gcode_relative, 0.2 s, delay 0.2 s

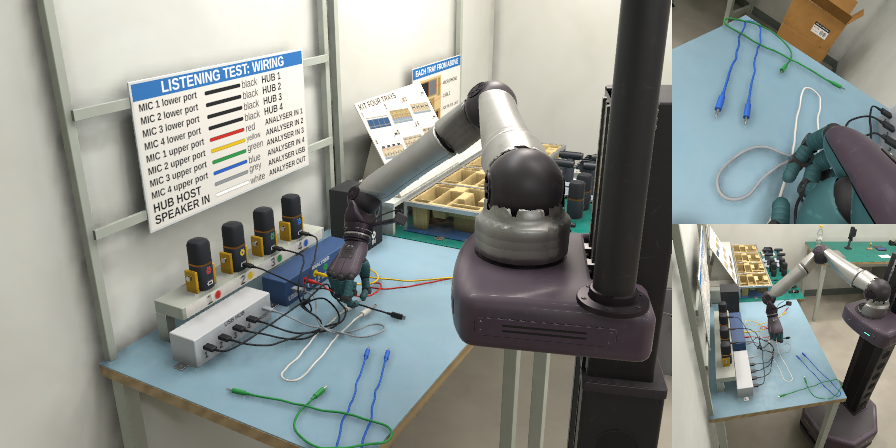R 391 -259 46, -15 4 -99, 29 96 0, 7, tips 18 31 106, 18 63 108, 6 43 74, -10 40 66, -22 39 59. Base. Camera 62 1009 729, 26 -90 -35, -96 -27 -4

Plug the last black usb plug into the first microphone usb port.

G91 G1 X-6.9 Y-6.9 Z-2.6 A0.0 B0.1 C6.0 S6.8
